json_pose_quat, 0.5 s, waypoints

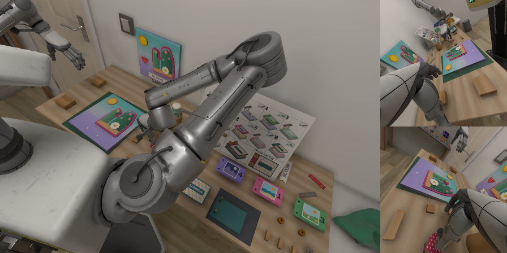R 405 -80 896, 1 0 -100, 65 76 0, 30, tips 15 19 122, 16 82 124, 7 47 80, -11 44 71. L 616 395 1005, 0 0 -100, 6 100 0, 104, tips 7 23 126, 25 -125 126, 6 -126 127, -11 -126 123. Base. Camera -44 -307 1562, 64 7 -76, 23 -97 10
{"right": {"position": [0.405, -0.080, 0.896], "rotation": [0.003, 0.345, 0.939, 0.001], "gripper": 0.030, "thumb": [0.015, 0.019, 0.122], "index": [0.016, 0.082, 0.124], "middle": [0.007, 0.047, 0.080], "ring": [-0.011, 0.044, 0.071]}, "left": {"position": [0.616, 0.395, 1.005], "rotation": [0.000, -0.030, -1.000, 0.001], "gripper": 0.104, "thumb": [0.007, 0.023, 0.126], "index": [0.025, -0.125, 0.126], "middle": [0.006, -0.126, 0.127], "ring": [-0.011, -0.126, 0.123]}, "base": [0.000, 0.000, 0.000]}

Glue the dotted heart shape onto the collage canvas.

{"right": {"position": [0.379, -0.119, 0.892], "rotation": [0.000, 0.285, 0.958, -0.001], "index": [0.016, 0.083, 0.124]}, "left": {"thumb": [0.007, 0.024, 0.126]}}
